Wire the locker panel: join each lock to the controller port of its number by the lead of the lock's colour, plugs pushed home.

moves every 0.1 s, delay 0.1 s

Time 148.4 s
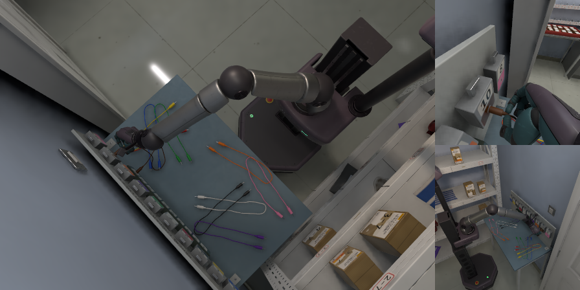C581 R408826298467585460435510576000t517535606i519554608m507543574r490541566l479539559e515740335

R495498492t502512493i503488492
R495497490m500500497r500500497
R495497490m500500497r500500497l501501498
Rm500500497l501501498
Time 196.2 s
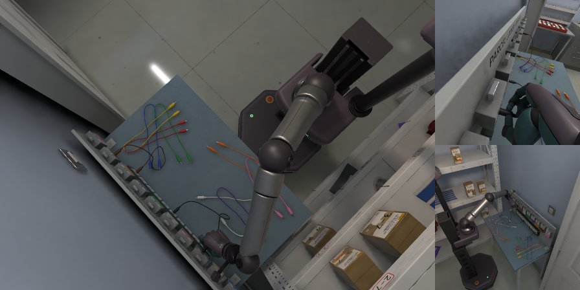C581 R491825204474591467438510578000t514538605i518559609m507545563r490543556l478542551e544747281

hold
hold
R498498501t506520486i506475482
R501498505t502507496i502490495
R503496507t500499500i500501500
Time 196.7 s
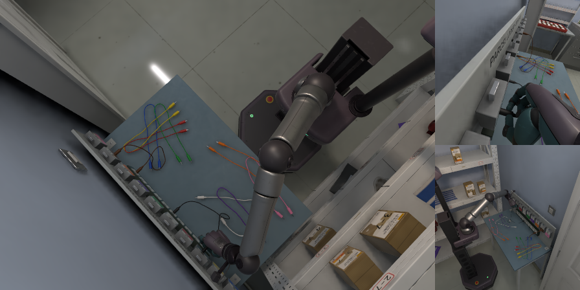C581 R491825204473590467438510578000t514538605i518559610m507545563r490543556l478542551e544746281

R506492510t500497500i500503500
R513487517t499495500i499506500
R519485528500502500500t501493500i499506499m500499505r500500503l501499504
R518491544500508501500t503495501i500502499m500498507r500499503l500499503
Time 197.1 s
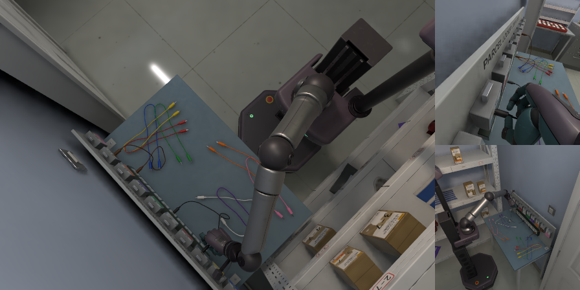C581 R494823208473590467438510578006t514533606i517564609m507544564r490543556l478541551e544740285

R512502558500514503500m500498507r500498507l501498506
R502519565501520504500i500498499m500500506r500499504l500499503
R494534566502524505500t501500500
R490548561502527506500t501500500m500501503r500500502l500500502
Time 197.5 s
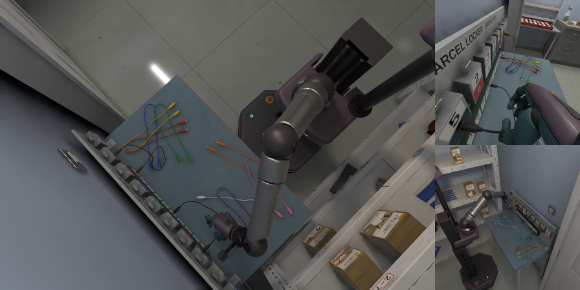C581 R496826226464589472452508587008t517530606i518564608m507543573r490541562l478539556e544733291

R489557555503527506500
R490563550503527506500
R491567545503526505500r500500502l501500502e487543479
R492568538503523504500
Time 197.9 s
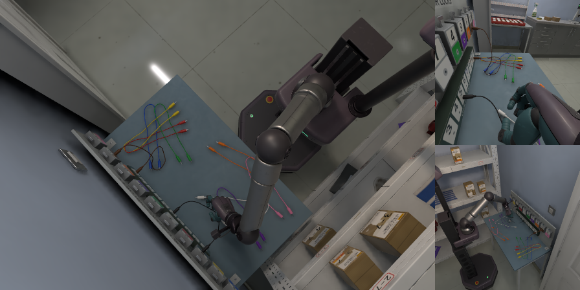C581 R492845242453587487478503598008t517530606i518564608m507543574r490541564l478539558e540743287

R493566531503519504500
R495558522502513503500r500499501
R497547514501508502500
R499530507
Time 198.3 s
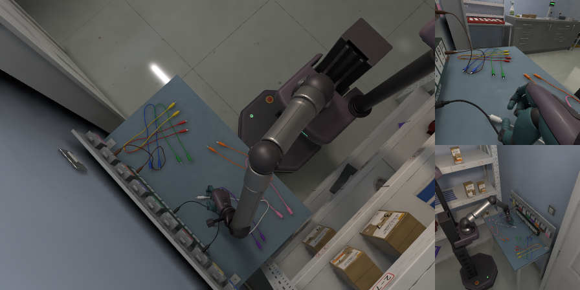C581 R490864250448586498495500600008t517531606i518564608m507544574r490540566l479539560e537757281

R500516504
hold
hold
hold
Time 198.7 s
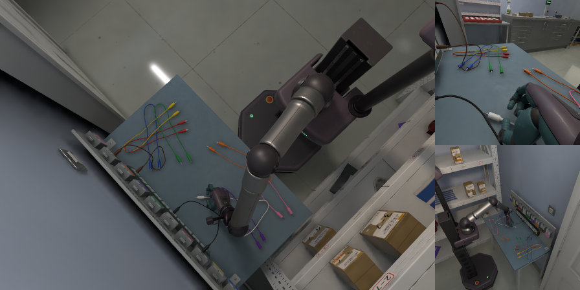C581 R490868251448586499497500600008t517530606i518564608m507544574r490540566l479539560e536760280

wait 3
R492508500
R485517500
R483524500
R487524501
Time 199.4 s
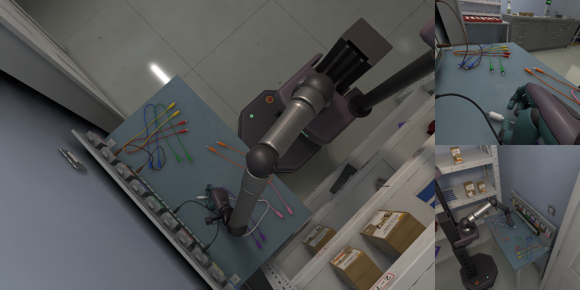C581 R487871251448586499497500600008t517530606i518564608m507544574r490540566l479539560e535764280

R493517501
hold
hold
hold
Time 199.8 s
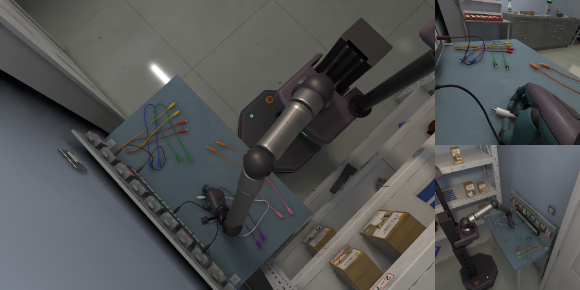C581 R485876251448586499497500600008t517530606i518564608m507544574r490540566l479539560e534768279

hold
hold
R500500502500501500500
Rt500505500i501495500
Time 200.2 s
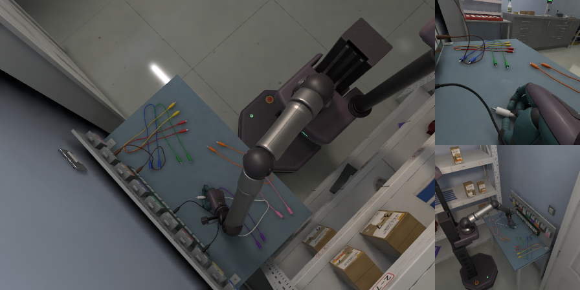C581 R485876251448586499497500600008t517530606i518564608m507544574r490540566l479539560e534769279

R500501501
Ri501495500
Ri500495500
Rt500501498i500496498
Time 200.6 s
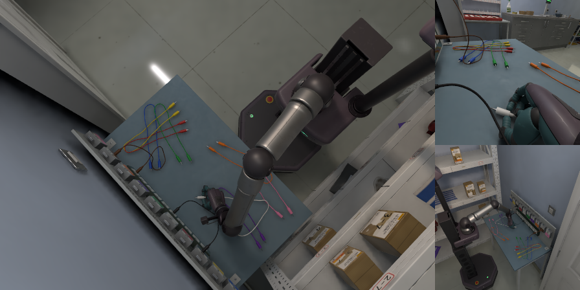C581 R485877251448586499498499600002t517535607i519559608m507544574r490540566l479539560e534769279

Rt501509494i502489493m500500497r500500498l500500498
Rt503518489i504483488r500500497
Rt503519490i504482489m500500497l501500497
R502497501500500497500m500500497r500500497
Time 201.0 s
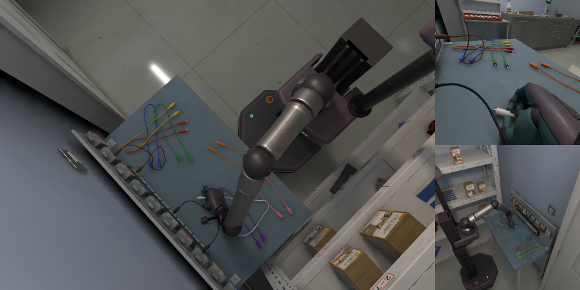C581 R485877251449586499498500600000t518535605i519557607m507544571r491540564l479539558e534769279

R507493501500500491500t502519489i504482488m500500497r500500497l501500498
R514487502500500482500i504481487m500500497l500500498
R523481502500500473500m500500497r500500497l500500498
R530470503500499475500
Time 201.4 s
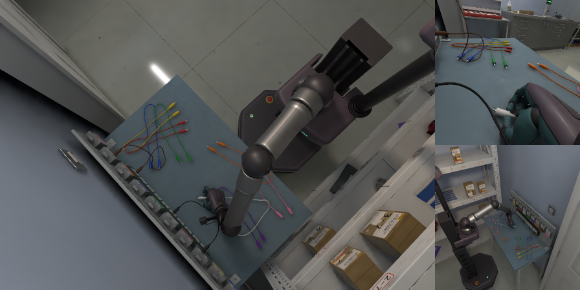C581 R488875251458591499498500600000t517535606i519557608m507544568r491540561l479539555e531766282

R535456503500498487500t503520488m500500497r499500497l500500498
R538440505499495504500
R538426509498490521500e541424507
R536416512497485529500m500501498r500501499l500501498e554418509
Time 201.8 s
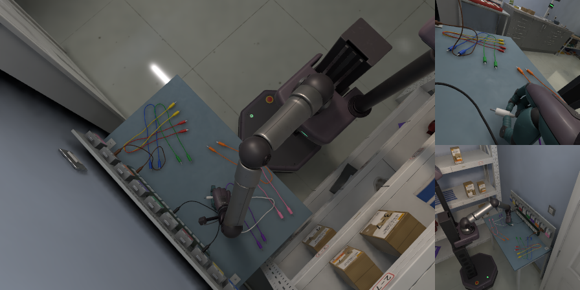C581 R499862251469595498494500600000t517535606i519557608m507544565r490539558l479540553e535749287

R531409513496483531500
R523405511495484526500
R515403508496487520500r500502499l500501499
R508402504497489514500
